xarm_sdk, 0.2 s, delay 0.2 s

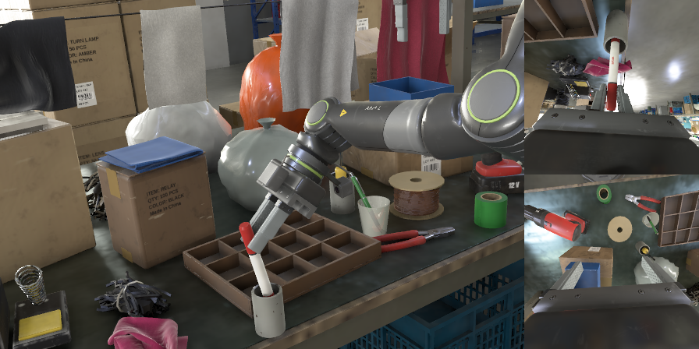R 599 39 1146, 0 0 -100, 0 100 0, 110. L 401 593 919, 9 69 -72, -99 13 0, 19. Camera -281 950 1294, 82 -46 -33, -51 -85 -9
right.set_servo_cartesian([598.5, 38.7, 1146.2, -179.9, -0.1, 179.9])
right.set_gripper_position(850)
left.set_servo_cartesian([401.0, 593.4, 919.3, 180.0, 43.7, -97.4])
left.set_gripper_position(145)

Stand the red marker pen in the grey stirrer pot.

right.set_servo_cartesian([598.7, 38.5, 1146.2, -180.0, -0.1, 179.9])
left.set_servo_cartesian([400.0, 588.3, 877.6, 180.1, 43.7, -97.5])
left.set_gripper_position(3)
